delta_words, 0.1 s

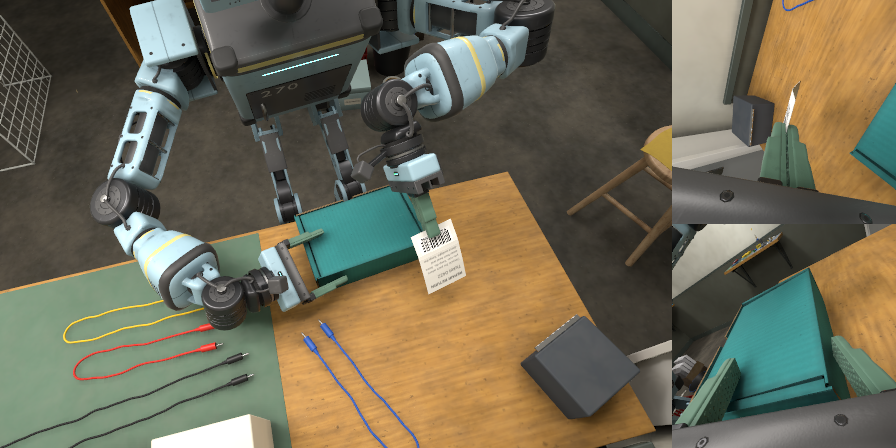R -60 692 322, 83 25 51, 43 29 -85, 91. L 118 580 316, 32 64 -70, -27 77 58, 0. Base. Camera 763, -6 87 50, 100 7 0

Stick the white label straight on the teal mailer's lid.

R down 12 tipnear 2 tipleft 1 close 1 L left 49 down 2 away 31 cw 2 open 1 B500500500
